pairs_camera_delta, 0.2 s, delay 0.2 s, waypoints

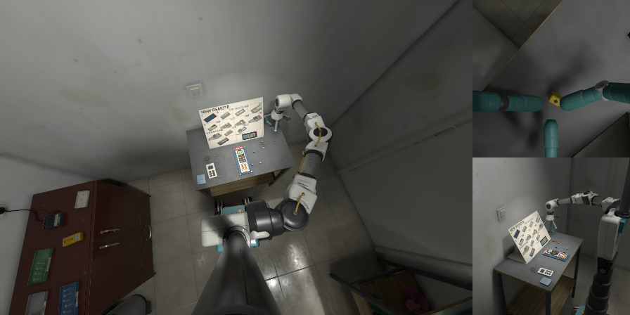R 281 -234 1228, 0 36 93, -88 44 -17, 21, tips 0 -16 167, 15 8 167, -15 8 167. Base. Camera 1076, 0 -36 -93

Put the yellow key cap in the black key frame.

position x=+2 y=+8 z=+19 rotation rx=+0.5 ry=+0.2 rz=+0.1 grip=+1 thumb thumb_x=+0 thumb_y=+0 thumb_z=+0 index index_x=+0 index_y=+0 index_z=+0 middle middle_x=+0 middle_y=+0 middle_z=+0 | base forward=+0 left=+0 turn_left=+0.0
